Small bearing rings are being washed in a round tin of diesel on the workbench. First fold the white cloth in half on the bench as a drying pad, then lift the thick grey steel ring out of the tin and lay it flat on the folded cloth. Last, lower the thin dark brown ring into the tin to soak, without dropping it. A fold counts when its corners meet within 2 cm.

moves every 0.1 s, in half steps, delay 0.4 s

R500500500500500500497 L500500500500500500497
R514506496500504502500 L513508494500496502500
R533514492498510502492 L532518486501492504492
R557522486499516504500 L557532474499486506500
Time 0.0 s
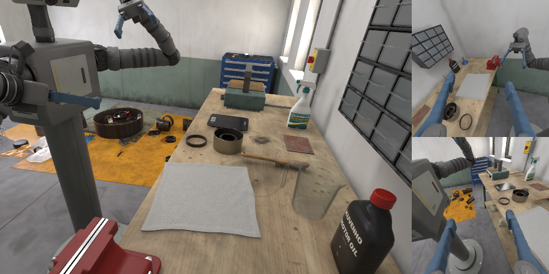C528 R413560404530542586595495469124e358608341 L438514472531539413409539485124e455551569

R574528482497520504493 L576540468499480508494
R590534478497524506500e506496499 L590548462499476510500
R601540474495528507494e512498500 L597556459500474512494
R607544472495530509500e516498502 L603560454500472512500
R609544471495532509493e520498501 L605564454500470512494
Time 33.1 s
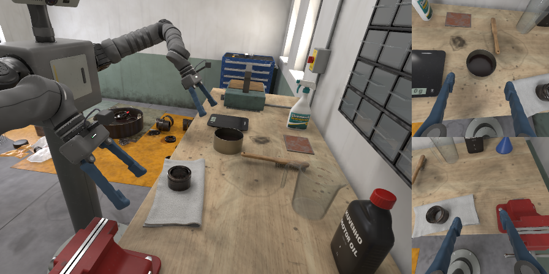C528 R463594353561579496492501400096e350561321 L509591480555581480465500406124e447520571

hold
hold
hold
hold
hold
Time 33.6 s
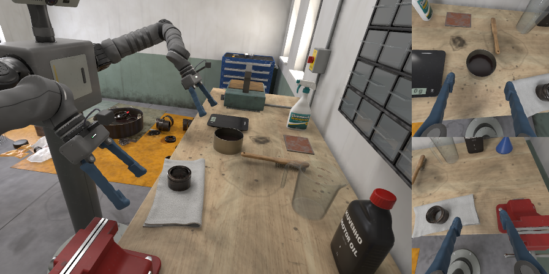C528 R463594353561579496492501400096e350561321 L509591480555581480465500406124e447520571

done
